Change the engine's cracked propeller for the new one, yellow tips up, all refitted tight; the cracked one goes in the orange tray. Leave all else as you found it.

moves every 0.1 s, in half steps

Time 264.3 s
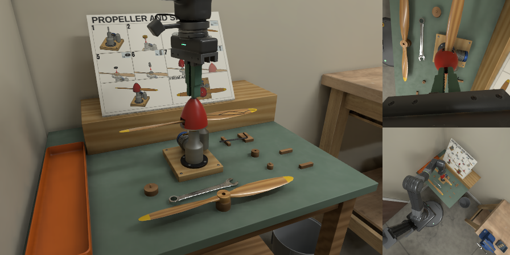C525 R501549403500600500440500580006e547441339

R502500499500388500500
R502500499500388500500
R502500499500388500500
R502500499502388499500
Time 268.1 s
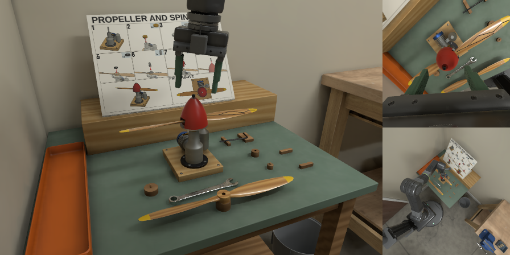C525 R503545402487599503595513472083e553436336

R506500498488606518500
R507504497484606518500
R507504497482604519500
R508504499480602519500
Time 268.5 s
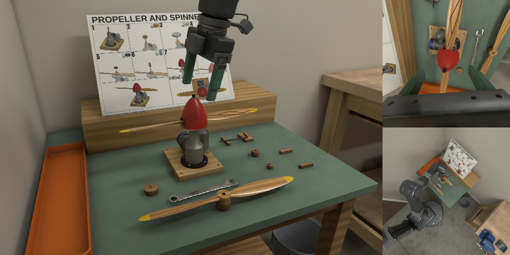C525 R504546402477597505545515412088e556435335

R507502497476602521500
R507502497472600521500
R507502497470600521500
R507502497467600520500
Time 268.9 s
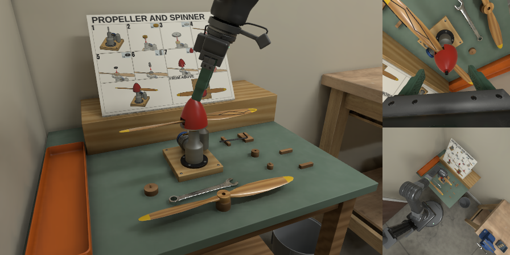C525 R505547402466594507471496404088e560433334

R507502497465598521500
R508504499462596523500
R507502497460596523500
R506502498457594522500
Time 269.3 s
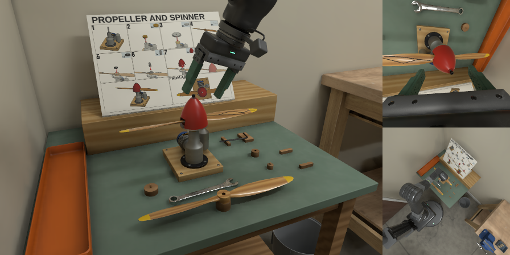C525 R506548402457590508423469444088e562432334

R506502498455594523500
R506504498452592525500
R506502498450590525500
R506502498448588526500
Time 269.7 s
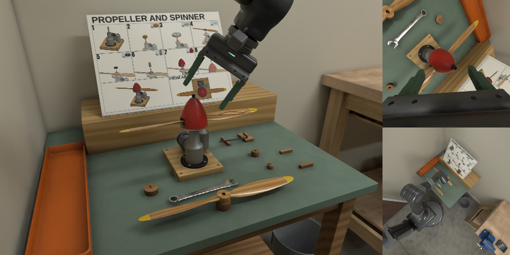C525 R507549402447584511420446527088e565432335

R504502498445586525500
R504502498442586527500
R503504497440584527500
R503504497438582528500
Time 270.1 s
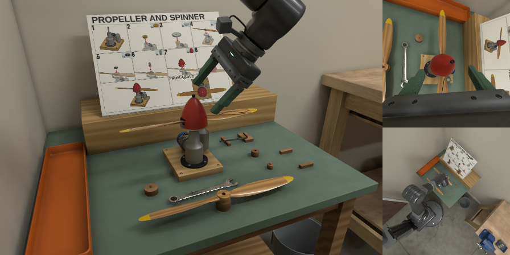C525 R507550401438577513469461586088e567432337

R502504499435578527500
R500514500441568525500
R494528500450556521500
R479546502471534512500
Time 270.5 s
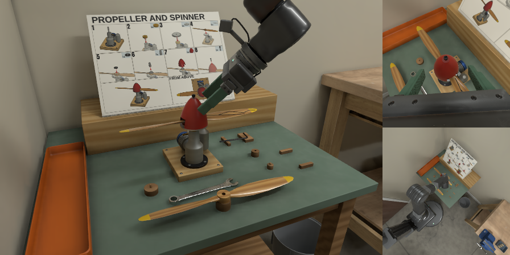C525 R506554402431571514518498598088e567434342

R466556506
R465548504
R475530502
R489512500501500502500
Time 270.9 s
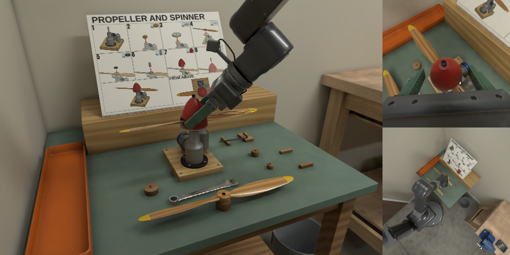C525 R500563403431571514520500598088e561440350

R497502499
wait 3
R501498497500500500460
R501498497500500500460
R502500499500500500460
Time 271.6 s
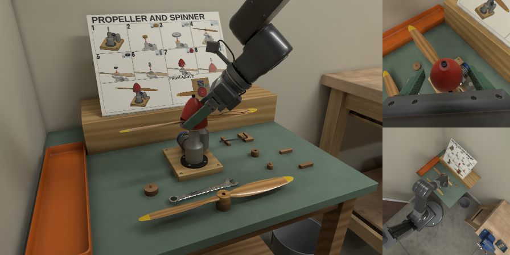C525 R499563403431571514520500598088e560441350

R502500499
hold
R501498497500500500460
R501498497500500500490
R502494499500500500490
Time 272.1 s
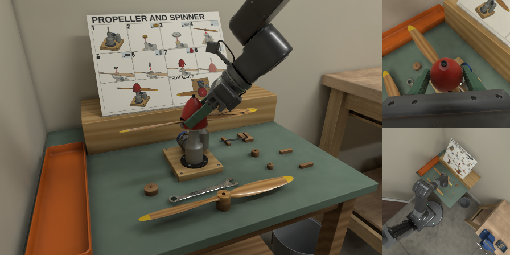C525 R499564403431571514520500598066e560441350

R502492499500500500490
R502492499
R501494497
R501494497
